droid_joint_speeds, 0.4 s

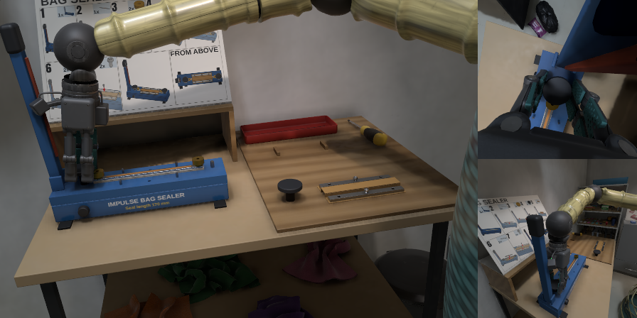R joints 104 17 72 78 -75 -69 5, 873 79 96, 11 15 -98, 80 -60 0, 45. Torso joints 534. Base. Camera 80 422 435, 66 -64 -40, -72 -69 -7

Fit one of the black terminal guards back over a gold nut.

[0.04, 0.00, 0.00, 0.01, 0.03, -0.02, 0.00, 0.68, 0.002, 0.000, 0.000, 0.000]
